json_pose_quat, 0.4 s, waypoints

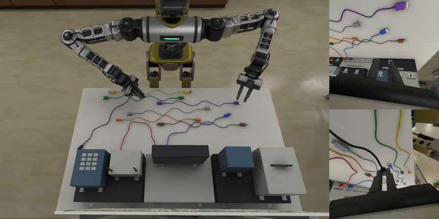R 293 -171 892, 14 55 -82, -97 26 1, 12. L 359 368 979, 56 -20 -80, 35 94 0, 28. Base. Camera 861 -16 1864, -44 -2 -90, -2 100 -1
{"right": {"position": [0.293, -0.171, 0.892], "rotation": [0.234, -0.580, 0.758, 0.184], "gripper": 0.012}, "left": {"position": [0.359, 0.368, 0.979], "rotation": [0.308, 0.168, 0.935, -0.053], "gripper": 0.028}, "base": [0.000, 0.000, 0.000]}

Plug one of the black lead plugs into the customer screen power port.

{"right": {"position": [0.409, -0.130, 0.895], "rotation": [0.275, -0.391, 0.870, 0.121], "gripper": 0.000}, "left": {"position": [0.359, 0.368, 0.978], "rotation": [0.308, 0.168, 0.935, -0.054]}}
